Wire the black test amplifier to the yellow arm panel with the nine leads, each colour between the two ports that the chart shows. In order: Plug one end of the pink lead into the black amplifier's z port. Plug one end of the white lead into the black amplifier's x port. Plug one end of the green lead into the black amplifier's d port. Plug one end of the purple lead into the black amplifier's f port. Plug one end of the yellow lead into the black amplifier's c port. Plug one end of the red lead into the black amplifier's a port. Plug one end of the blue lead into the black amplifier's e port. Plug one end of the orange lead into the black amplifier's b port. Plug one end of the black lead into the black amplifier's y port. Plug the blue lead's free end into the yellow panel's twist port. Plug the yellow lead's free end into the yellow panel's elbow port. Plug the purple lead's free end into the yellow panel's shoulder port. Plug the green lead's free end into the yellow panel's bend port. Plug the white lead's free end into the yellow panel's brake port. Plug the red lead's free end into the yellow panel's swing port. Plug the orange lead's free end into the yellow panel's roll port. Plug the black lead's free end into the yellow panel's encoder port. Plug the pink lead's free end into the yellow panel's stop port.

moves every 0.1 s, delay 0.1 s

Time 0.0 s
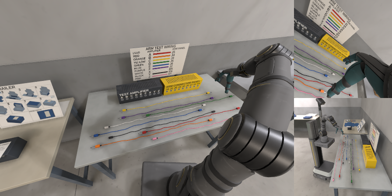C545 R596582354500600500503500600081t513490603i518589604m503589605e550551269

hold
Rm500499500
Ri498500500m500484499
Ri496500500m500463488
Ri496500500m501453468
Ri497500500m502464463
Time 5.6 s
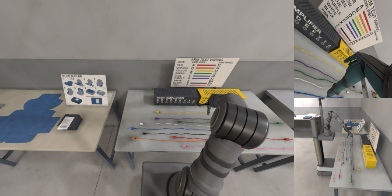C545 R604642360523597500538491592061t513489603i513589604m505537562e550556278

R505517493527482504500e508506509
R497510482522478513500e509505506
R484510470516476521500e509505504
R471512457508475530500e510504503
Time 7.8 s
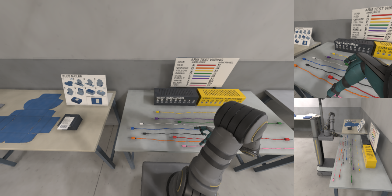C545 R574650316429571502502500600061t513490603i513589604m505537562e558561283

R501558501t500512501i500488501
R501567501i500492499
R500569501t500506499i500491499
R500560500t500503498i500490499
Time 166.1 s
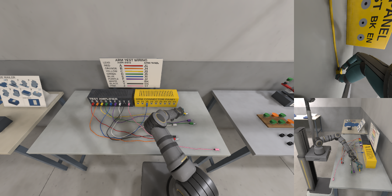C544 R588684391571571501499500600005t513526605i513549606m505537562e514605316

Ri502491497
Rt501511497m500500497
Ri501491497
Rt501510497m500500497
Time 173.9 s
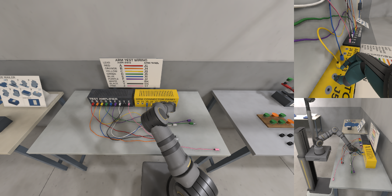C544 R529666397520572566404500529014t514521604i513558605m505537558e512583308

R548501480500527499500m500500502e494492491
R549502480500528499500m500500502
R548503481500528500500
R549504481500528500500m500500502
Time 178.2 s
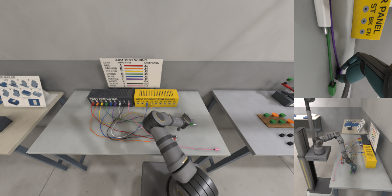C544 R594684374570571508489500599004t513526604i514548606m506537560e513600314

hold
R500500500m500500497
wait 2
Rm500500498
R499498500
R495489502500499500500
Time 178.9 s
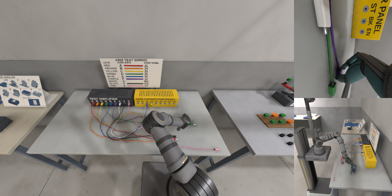C544 R594684374570571508489500599004t513526604i514548606m506537556e513600314

R488478504500498500500m500500498
R476466507500494500500
R465462509500489501500
R459468509500482501500
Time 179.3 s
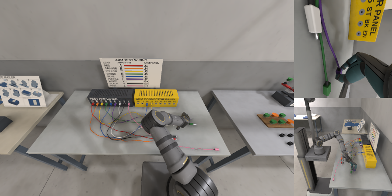C544 R591680375570571509487500599004t513526604i514548606m506537554e512595313

R457478510500477501500
R458487509500474501500
R458493510500472501500e498489493
R459495509500472501500e499491495
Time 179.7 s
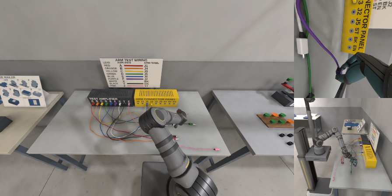C544 R577671379566571525464500593004t513526604i514548606m506537554e510584307

R459496510500472500500e500494497
R459496510500472501500e502493498
R459497510499471501500t503511497i501490497m500501499e503495499
R460496510499471501500
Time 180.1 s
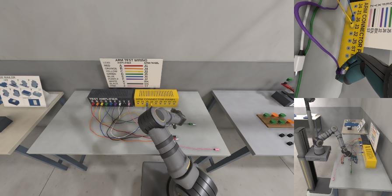C544 R564670382556571543439500580004t512526604i514548606m506537553e510583306

R460497510499471501500
R460496510500471501500
R460496510500472501500
R461496510500472501500
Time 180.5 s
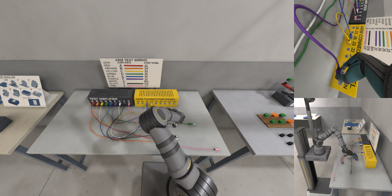C544 R551669385541572556419500558004t514526604i513548606m506538553e511582306

R460496510499472500500
R460496511499471500500
R461497511499471500500e503509507
R462497512499472501500
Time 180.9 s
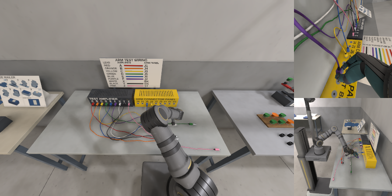C544 R539668389523572565406500533004t514526604i513548606m506538553e512583308

R463500512499473501500
R469507515500478501500
R478516517500484500500
R487518520500490500500t500511497
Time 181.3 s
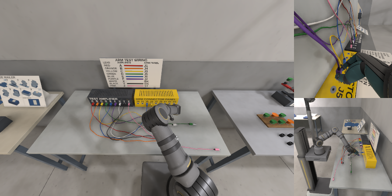C544 R527668393505573568400500507004t514526604i513548606m506538553e514588311

R494515520
R498509515
R500504509
hold
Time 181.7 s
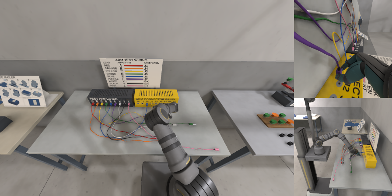C544 R525673398501573568400500500004t513527604i513548606m506538553e516593314

hold
hold
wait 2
R501500503
R501501506501501500500
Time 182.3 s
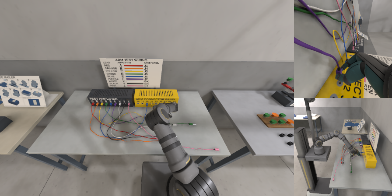C544 R525673399500573569400500501004t513527604i513548606m506538553e516593314

R501501509
R501500509
hold
R501499504
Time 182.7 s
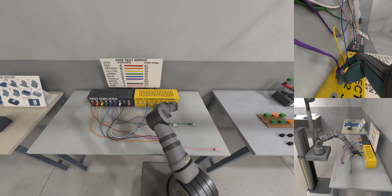C544 R525673401501572569400500501004t513527604i513548606m506538553e517594315

hold
hold
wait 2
R500499504t502513496i502487495
R500499509499500500500t503521492i504479490m500499501
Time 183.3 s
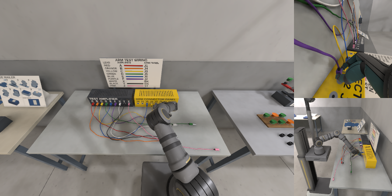C544 R525673402501572569400500501004t513527604i513548606m506538553e517594315

R501499512t503526488i505474486
R501500514
R501500515t503527488i505474487m500501500
R501500515
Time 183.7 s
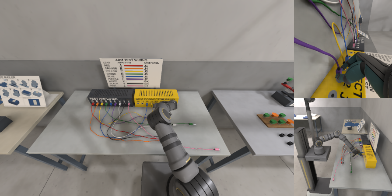C544 R525673405501573568400500501003t514527604i514547606m506537553e519596317

R501499515i505474486
R501500516
R501500513
hold
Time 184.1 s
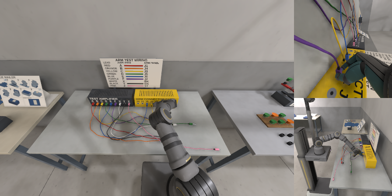C544 R525673409501573568400500501003t515527604i514547606m506538553e521598318

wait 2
R502500506
hold
Rt500520493i504480491
R502499502t499507498i501493498
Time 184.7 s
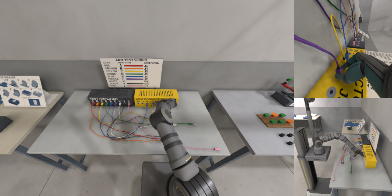C544 R525673409501573568400500501003t515527604i513547606m506538553e521598319

R502496497t500499500i500501500
R502487488t500499500i500501500e490485492
R504478479500502501500t500498500i500501500e485476487
R512476472500509501500t500498500i500501499
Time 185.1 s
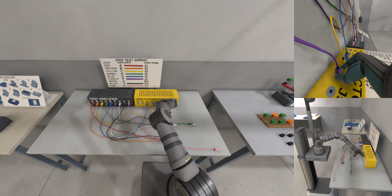C544 R525671406501573568400500501007t515526604i513551606m506538553e519595316

R522481470500517500500t500495500i500506499m500500501
R530490472500523500500t498494500i499508499m500500502
R535496475500526500500t498497500m500499504
R537499476500527500500m500498507
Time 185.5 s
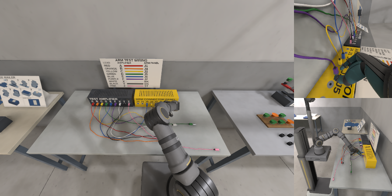C544 R533667398514573567402500520015t514520604i513557605m506538555e514587311

R538500477500528500500t499500500
R538501478500528500500t499500500m499501503e490488487
R538501478500528499500m499500502e489491487
R538501478501528499500
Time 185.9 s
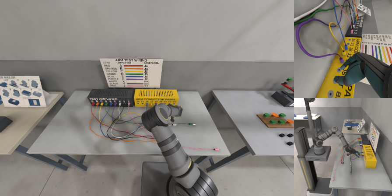C544 R544667391532573561412500547015t513520604i512558605m505537561e512582307

R538502479501528499500
R538502479501529500500m500500501
R538503479500529500500
R538504479500529500500
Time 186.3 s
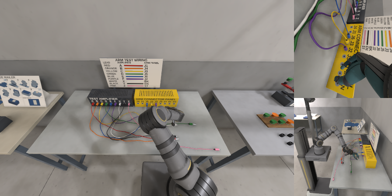C544 R556667385548572550429499570014t513520604i512558605m505536562e510581305

R538505479500528499500
R538506479500528499500e489509497
R538507479500528499500
R539508480500528499500
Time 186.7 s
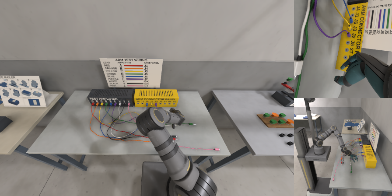C544 R567669378561572534452500588015t513520604i512558605m505536562e507582304

R539509480500528499500
R539510480500528499500
R539511480500528499500
R538512481500528500500
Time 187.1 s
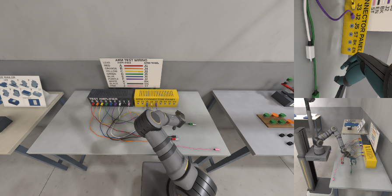C544 R579672372569571515478500598015t513520604i512558605m505536562e505587305

R536512482500526500500
R530510485500522500500
R523508488500517499500
R515505492500511499500
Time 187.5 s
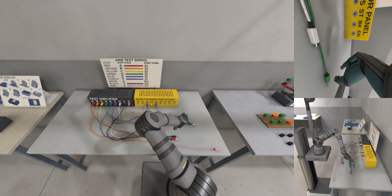C544 R588675367570571500501500600015t513520604i512558605m505536562e506591307

hold
hold
hold
hold
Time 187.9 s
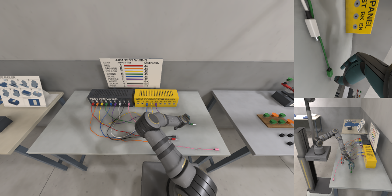C544 R591676365571571495508500600015t513520604i512558605m505536562e505593307

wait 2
R506509501
R510518502500501500500
R513525502
R512525501
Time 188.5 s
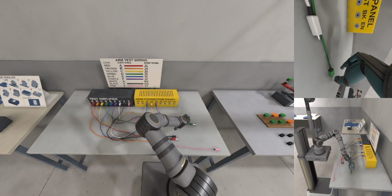C544 R593679365571571494508500600015t513520604i512558605m505536562e506597310

R509519500
hold
hold
hold
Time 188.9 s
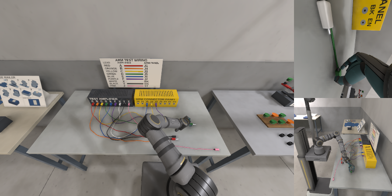C544 R595684365571571494509500600015t513520604i512558605m505536562e507601311

hold
Rt500502500i500498500
Rt500505500i500496500
hold
Rt500504500i500496500
Rt500504500i501496500
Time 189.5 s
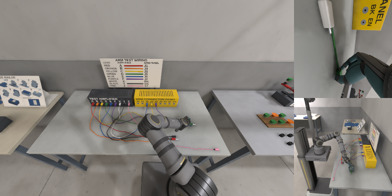C544 R595684365571571494509500600010t513524604i513556605m505536562e508601311

Rt500504500i501496500
Rt500504500i501496500
Rt500502500i500496500
Rt500502499i500498499
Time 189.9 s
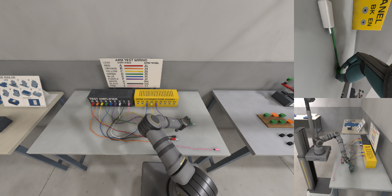C544 R595684365571571494509500600004t513527605i513551606m505536562e508601311

Rt500507498i500494498m500500498
Rt501510497i501491497m500500497
hold
Rt501510497i502491497m500500497
hold
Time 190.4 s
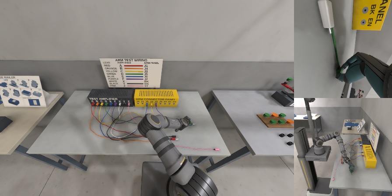C544 R595684365571571494509500600003t513528604i513550605m505536560e508601311

Rm500500497
Ri501491497
hold
Rm500500498
